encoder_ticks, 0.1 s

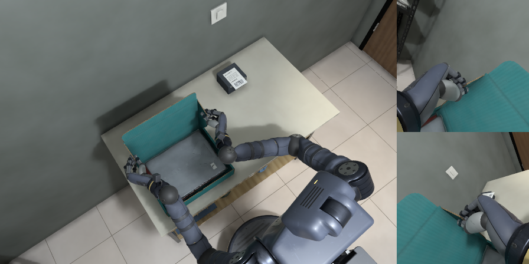R joints 45 11 -61 99 -35 -94 153, 645 -48 1117, 94 25 -21, 26 -97 1, 0, tips 16 39 124, 21 52 126, 3 51 125, -12 55 120, -28 56 108. L joints 17 12 0 110 -13 -51 105, 662 300 1118, 91 -36 -21, -37 -93 0, 0, tips 16 -40 123, 20 -53 126, 4 -53 123, -12 -53 119, -27 -52 110. Torso joints 775. Base. Camera 102 300 2336, 36 -20 -91, -61 -79 -6
2563,2168,1353,3175,1649,973,3790,0,16,39,124,21,52,126,3,51,125,-12,55,120,-28,56,108,2245,2189,2046,3305,1904,1467,3237,0,16,-40,123,20,-53,126,4,-53,123,-12,-53,119,-27,-52,110,775,0,0,2048

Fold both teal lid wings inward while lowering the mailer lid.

2525,2174,1322,3231,1619,945,3797,0,20,73,106,19,28,115,5,39,118,-12,53,120,-27,56,108,2174,2210,2040,3369,1910,1474,3263,0,22,-74,105,19,-30,114,4,-48,121,-12,-54,120,-27,-52,110,775,0,0,2048
